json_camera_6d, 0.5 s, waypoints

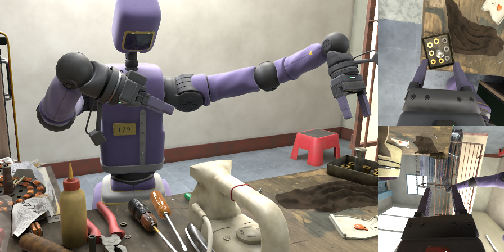R -51 -33 770, 85 36 39, -41 -3 91, 40. L 400 -31 947, 20 95 -23, -90 9 -42, 52. Camera 339, 1 -97 -23
{"right": {"position": [-0.051, -0.033, 0.770], "rotation": [-0.341, 0.932, -0.119, -0.411, -0.034, 0.911], "gripper": 0.040}, "left": {"position": [0.400, -0.031, 0.947], "rotation": [0.374, -0.292, -0.880, -0.905, 0.093, -0.415], "gripper": 0.052}}

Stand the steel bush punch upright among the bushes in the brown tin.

{"done": true}
